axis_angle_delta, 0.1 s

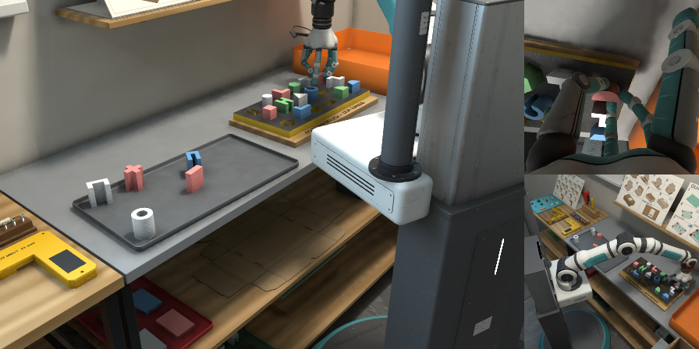R 736 -188 846, 1 1 -100, -39 -92 -1, 24, tips 0 -19 146, 106 -34 135, 12 16 146, -12 17 147, -105 -34 136. Base. Camera -677 764 1410, 78 -41 -48, -47 -88 -2

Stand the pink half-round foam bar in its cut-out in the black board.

position: 0.0 0.0 -0.1; rotation: 0.78 0.62 -0.10 0.1; gripper: 2.7; thumb: 0.0 -0.1 0.0; index: -0.1 0.0 0.0; middle: 0.0 0.1 0.0; ring: 0.0 0.0 0.0; little: 0.1 0.0 0.0
base: 0.0 0.0 0.0
